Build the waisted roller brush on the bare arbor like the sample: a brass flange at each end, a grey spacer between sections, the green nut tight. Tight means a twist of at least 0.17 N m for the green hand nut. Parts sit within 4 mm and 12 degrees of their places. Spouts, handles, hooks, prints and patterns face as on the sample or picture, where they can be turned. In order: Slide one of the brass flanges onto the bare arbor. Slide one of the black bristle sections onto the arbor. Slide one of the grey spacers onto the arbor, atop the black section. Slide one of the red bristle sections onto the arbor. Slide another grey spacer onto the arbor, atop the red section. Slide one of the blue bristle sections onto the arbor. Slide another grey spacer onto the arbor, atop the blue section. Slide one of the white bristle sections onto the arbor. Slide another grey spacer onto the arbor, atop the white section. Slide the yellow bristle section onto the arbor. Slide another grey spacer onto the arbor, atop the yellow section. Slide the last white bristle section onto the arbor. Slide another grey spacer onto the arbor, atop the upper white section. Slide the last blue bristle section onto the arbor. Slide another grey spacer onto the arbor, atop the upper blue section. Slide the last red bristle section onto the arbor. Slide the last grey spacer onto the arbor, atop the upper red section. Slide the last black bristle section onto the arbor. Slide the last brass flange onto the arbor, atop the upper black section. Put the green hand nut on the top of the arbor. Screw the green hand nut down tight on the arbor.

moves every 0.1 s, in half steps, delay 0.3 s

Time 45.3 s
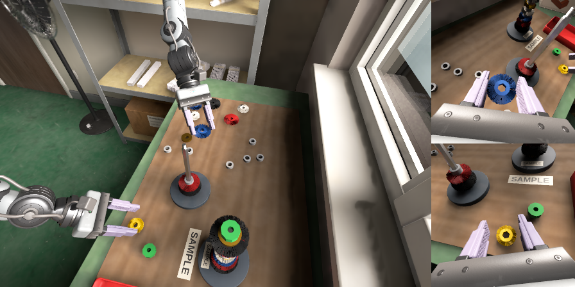C550 R452634300576565511514500401052e379527256 L494607356530564430408500461049e466517466

L483434425499492498500
L479452420499492498500e476548445
L480478428
L484498448
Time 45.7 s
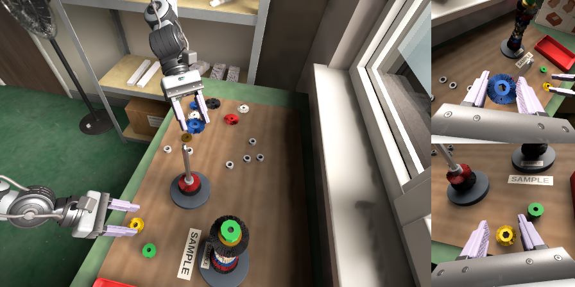C550 R452634301576565511514500401052e379527256 L491588343535565432411500454049e465519464

L493502472498500501500
L497502493
hold
hold
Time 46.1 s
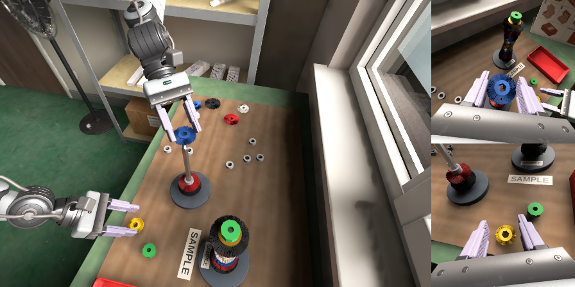C550 R452634300576565511514500401052e379527256 L487582328538564433413501451049e461528452

L500508496500504500500
L501516491502510499500
L502518493
L502522499
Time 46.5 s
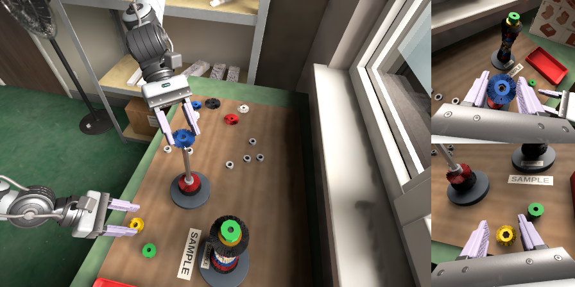C550 R452634300576565511514500401052e379527256 L486582327538564433413500451049e461529452

L498524501
L500528500
L500542500
L500558500
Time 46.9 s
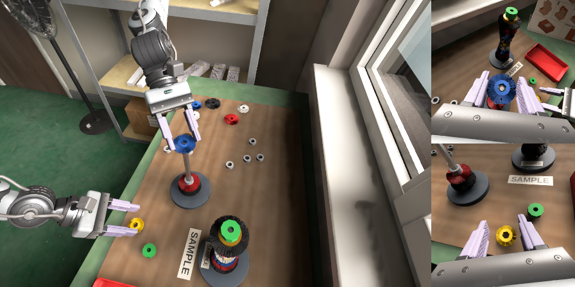C550 R452634300576565511514500401052e379527256 L487587326535564432411501455049e462529450

L500572500
L500582500
L500586500
L500586500
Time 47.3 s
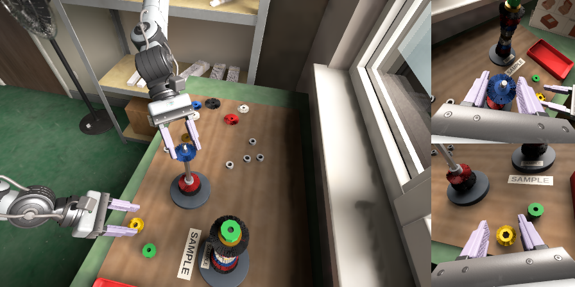C550 R452634300576565511514500401052e379527256 L486596326535564432411500455049e461530448

L500580500
L501570502500500500516
L501544502
L500518500
